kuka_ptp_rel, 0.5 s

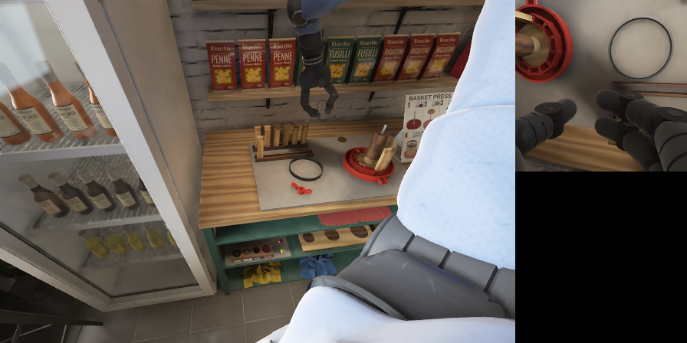R joints -23 137 2 104 -68 28 61, 609 -677 254, -15 -22 -96, 51 82 -27, 19, tips 0 -38 177, 15 3 174, -15 4 174. Torso joints 617. Base. Camera 123 -55 638, 60 -41 -68, -57 -82 0

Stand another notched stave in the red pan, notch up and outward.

PTP_REL {A1 -3.53, A2 -2.57, A3 10.85, A4 7.76, A5 3.20, A6 -11.77, A7 -29.41}
